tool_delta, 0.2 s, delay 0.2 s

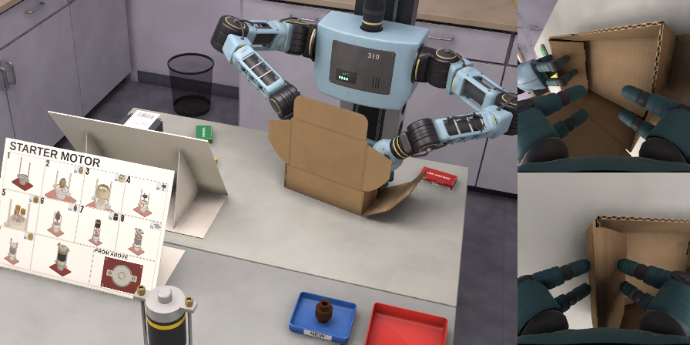R 172 1088 1656, 34 94 6, 81 -27 -52, 29, tips 19 -22 109, 19 23 109, -19 29 113, -19 -25 110. L 303 1036 1548, -58 73 36, 61 68 -40, 40, tips 19 28 113, 19 -28 112, -19 -28 112, -19 28 113. Base. Camera 1124, 2 56 83, 100 -3 0

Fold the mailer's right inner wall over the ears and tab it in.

R509488516524515507482t500509495i500486491m500482491r500515490 L500505506503500499502t500504501i500500500m500499500r500507502 B500500500
